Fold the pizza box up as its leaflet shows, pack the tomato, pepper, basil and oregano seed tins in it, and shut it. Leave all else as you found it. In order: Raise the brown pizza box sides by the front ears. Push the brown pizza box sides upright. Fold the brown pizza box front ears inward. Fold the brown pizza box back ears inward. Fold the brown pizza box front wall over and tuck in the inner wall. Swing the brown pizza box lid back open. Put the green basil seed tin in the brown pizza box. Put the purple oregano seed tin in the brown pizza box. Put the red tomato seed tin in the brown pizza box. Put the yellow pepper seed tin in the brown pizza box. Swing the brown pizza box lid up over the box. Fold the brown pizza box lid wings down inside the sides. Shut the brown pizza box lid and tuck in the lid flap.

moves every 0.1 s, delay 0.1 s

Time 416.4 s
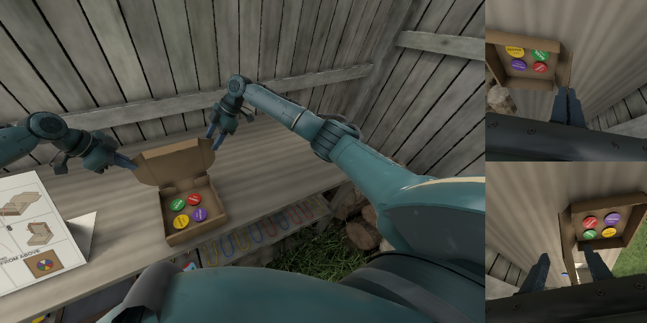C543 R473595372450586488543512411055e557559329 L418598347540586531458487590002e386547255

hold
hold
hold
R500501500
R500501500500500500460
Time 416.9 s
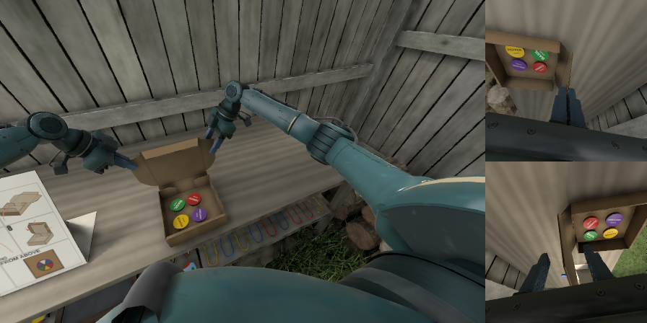C543 R471597372450586488543512411055e554561329 L418598347540586531458487590002e386547255

R501500500500500500460
R500500500500500500460
R500500500500500500460
R500500500500500500463
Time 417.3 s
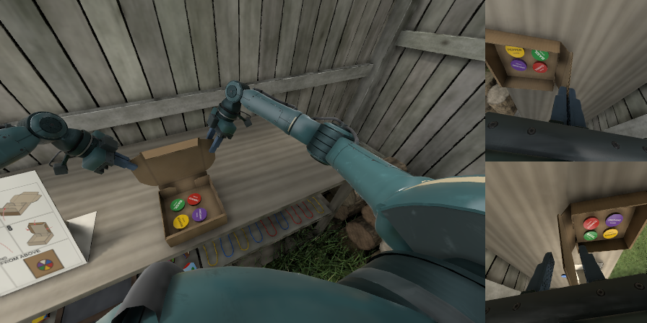C543 R472597372450586488543512411037e555561329 L418598347540586531458487590002e386547255

R500500500
hold
hold
hold
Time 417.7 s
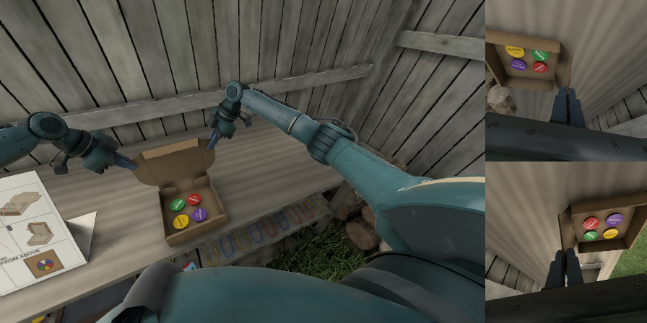C543 R472597372450586488543512411003e555561329 L418598347540586531458487590002e386547255

hold
R500500499500500500500
R501500498504499501500 L501501498503500501500
R501500497508499503500 L502501496507499503500
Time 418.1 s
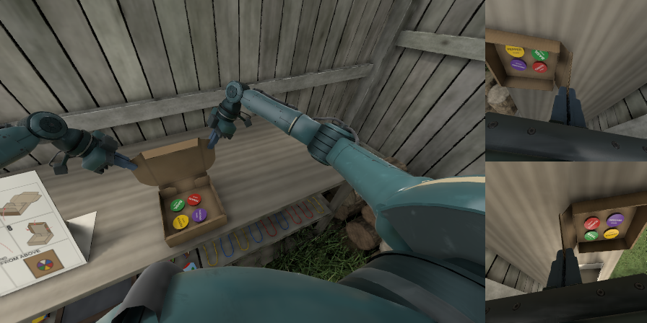C543 R472597372450586489543514411002e555561329 L418598347540586531458487590002e386547255

R502500495511501505500 L503501494510497504500
R504501492512505506500 L504501492512494504500
R505504489512512509500 L505503490514488502500
R505506487511518512500 L506505488515483500500
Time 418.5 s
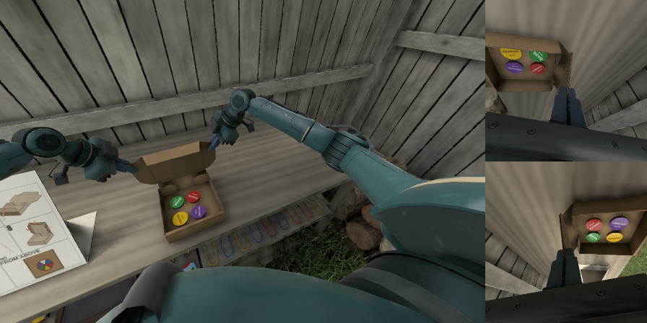C543 R473598369443582504537530412002e564565327 L419599344533582547454471584002e381548247

R506507486510521514500 L507507486516481498500
R504507486508522515500 L508508487516479495500
R503508487506524516500 L508509489515477492500e499533476
R501509488504524517500 L508509491515477491500e506546479
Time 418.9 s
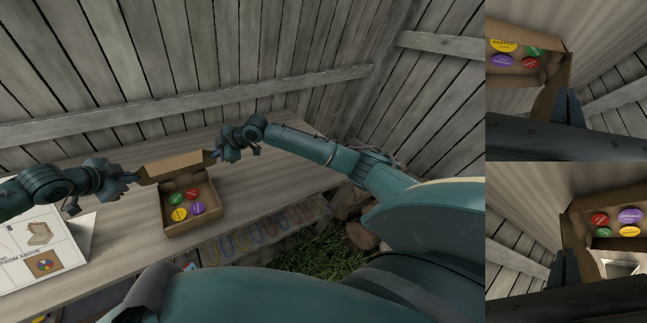C543 R475601364433567532502545411002e580573319 L422602338519567572432456559002e376551235

R500509488502525518500 L508509492515476489500e512551481
R498508487499528519500 L509508493514473486500e518551487
R497508487496531521500 L510507494513470482500
R496507488495531522500 L511506496513469481500
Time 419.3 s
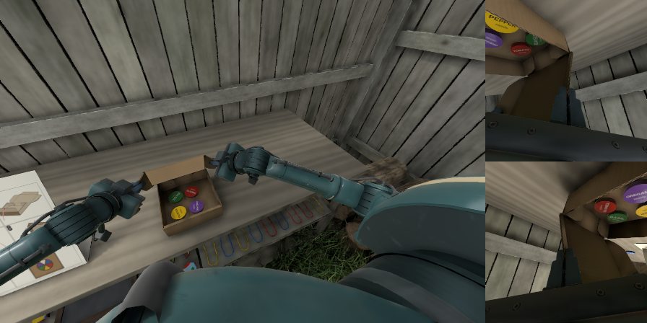C543 R475604358435550558457540419002e583587307 L426605334499550587410461521002e380571227

R495507489494530521500 L511505497512471481500
R495506488493529521500 L511505497511472481500
R495505488493527520500 L512504496510473481500e539536508
R496504486492527519500 L513504494510474481500
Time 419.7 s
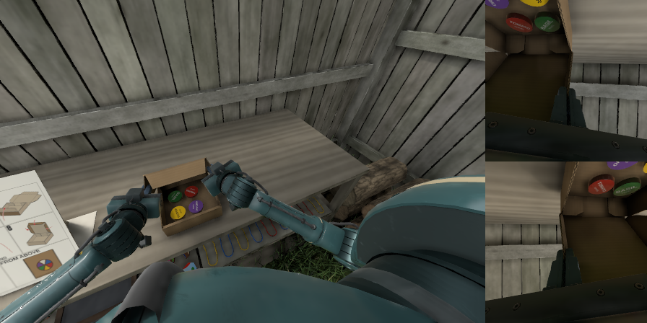C543 R474606353452538579419513444002e570607286 L431607333473538588404488476002e394591227

R497502488493522516500 L511503494508478484500
R498503492495513509500 L506502497504487491500
R498502498497505503500 L502501500
L500501501500499500500
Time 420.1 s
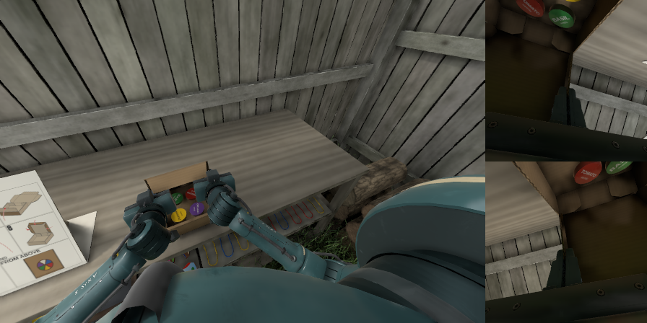C543 R474606350466536587406494466002e555614271 L434607331459537583412507453002e408601230

hold
hold
R502502494502500501500 L503502495503500501500
R505503489505500502500 L506503490506500502500
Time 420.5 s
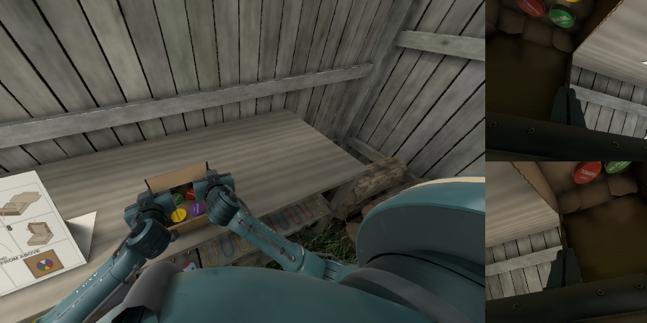C543 R473606350466537587406493466002e555614271 L434607331458537583412507452002e408601230

R505503488505500502500e513502489 L507503488506500503500
R504503491504500502500 L506503491505500503500
R505509491507500504500 L505509491508500504500
R506514488512500506500 L506515489513500506500
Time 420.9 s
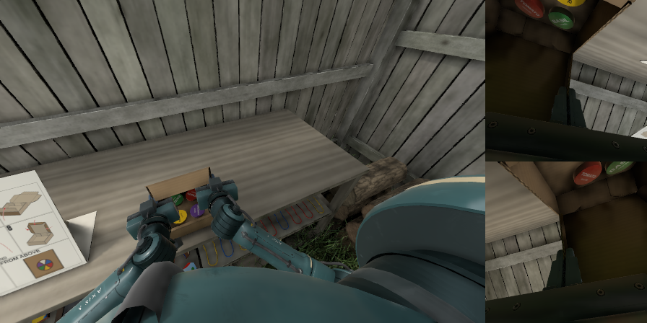C543 R476608345465529589406492466002e559614266 L436609326457529585412508453002e409603226

R505516488514499505500 L505517488514500507500e503504485
R504513491512498503500 L504515491511501507500
R503511495509497500500 L502511495507502507500
R502509496507496499500 L501509496504503507500
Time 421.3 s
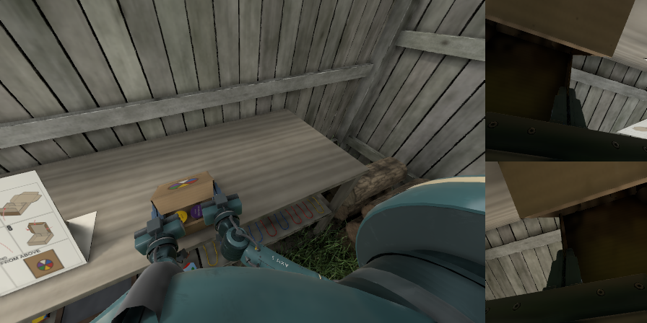C543 R478614342463510592407494463002e565614258 L438615322456510589411508456002e410604220

L501505498502502505500
R500501498501499499500
L500500500
hold
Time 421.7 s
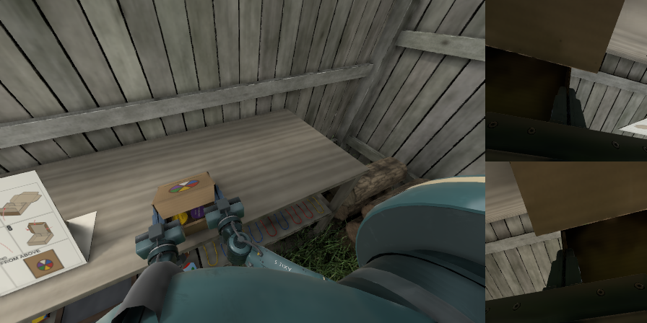C543 R479616341460505592408497461002e568614257 L438617321458506591409504458002e409604218

L500500501500500501516
R499500500
hold
L501499500
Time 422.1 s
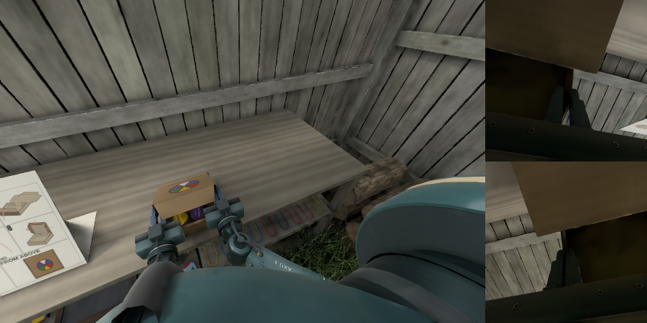C543 R478616341460506592408497460002e568614257 L438617321458506591409503458016e409604218

L501499498
L506500487
L511500474
L514501467
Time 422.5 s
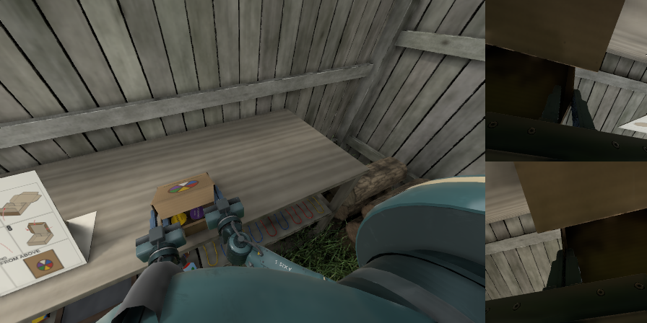C543 R478616340460506591408497460002e568614257 L440617318458506591409503458018e409604217

L511500467e499500481
R500499500500500501500 L497499470497500500500e487493480
L481497474493501500500e476484478
L470495482486503500500e467475481
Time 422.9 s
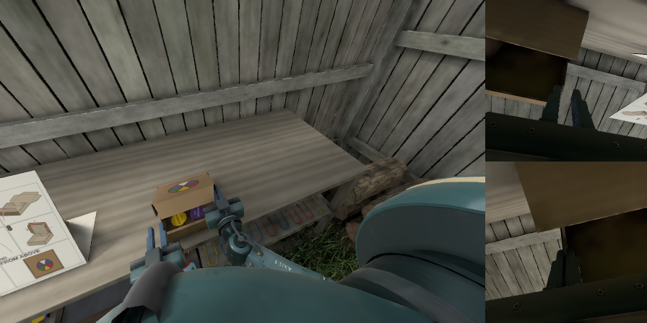C543 R478616341460506591408497460002e568614257 L441617304459508591409502458018e408604209

L467491493479505500500e462469490
L467485512475505500500e465470508
L469481528475506499500e470471525
L478477540479505495500e480477539
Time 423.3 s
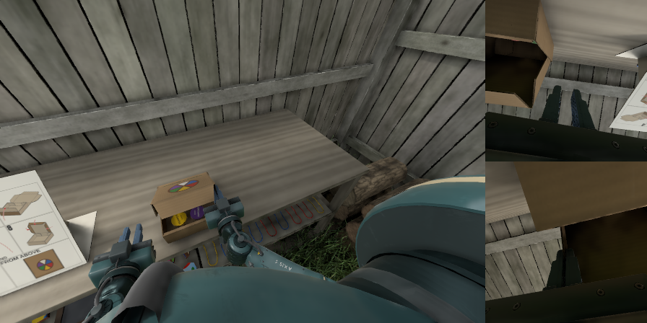C543 R478615341460506591408497460002e568614257 L428612305465535587407490466018e393592205

L488475547482504491500e490484549
L505480550485500485500e505495558
L520488550487497479500e518502562
L529499547485497477500
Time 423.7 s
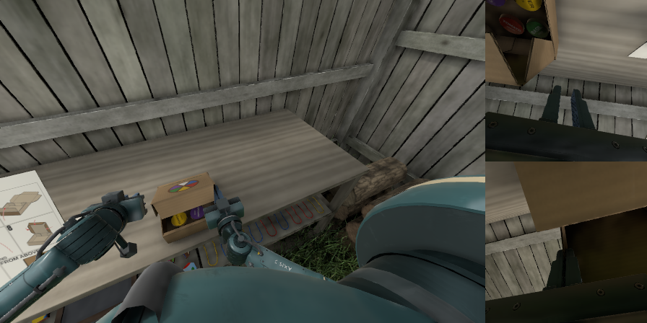C543 R478616341460506591408497460002e568614257 L426603324475560576404498471018e389586225

L531507541481500477500
L529510530481505479500
L526510519484508480500
L522515506488508483500
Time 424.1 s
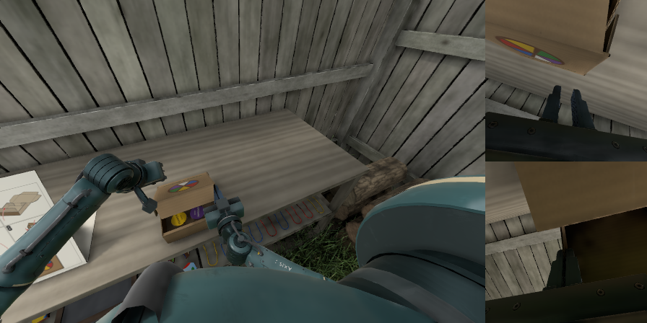C543 R478616341460507591408497460002e568614257 L438606340499582558407520470018e399585247

L518520497492506488500
L511515495496503493500
L504506497
hold
